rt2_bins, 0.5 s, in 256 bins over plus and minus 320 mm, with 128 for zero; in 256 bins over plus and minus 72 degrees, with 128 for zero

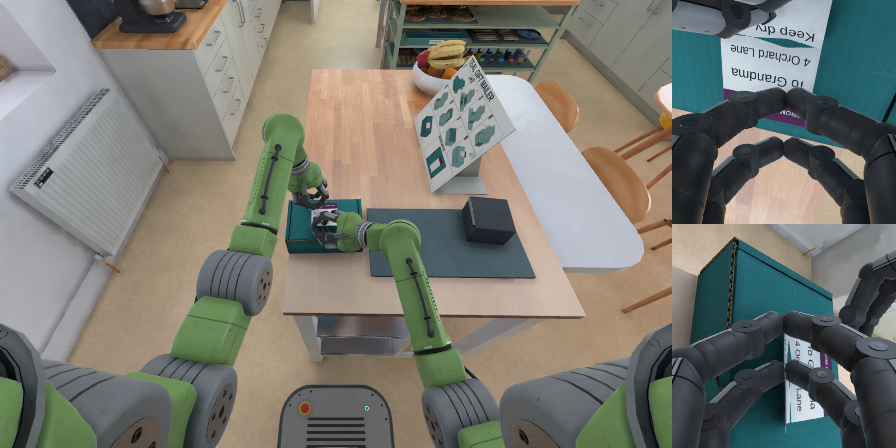R 532 41 110, 50 69 -52, 70 3 71, 0, tips 18 -7 146, 18 6 146, -18 7 147, -18 -6 146. L 613 59 122, 11 -20 -97, -12 97 -21, 0, tips 19 8 146, 18 -6 145, -18 -6 145, -18 7 145. Base. Head 0 55. Camera 105 0 732, 57 0 -82, 0 -100 0

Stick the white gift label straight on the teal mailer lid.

0 128 128 128 128 128 128 255 128 128 128 128 128 128 128 128 128 128 128 128 125 125 115 127 128 130 255 128 119 123 128 140 121 128 140 121 128 116 121 128 128 128 128 128
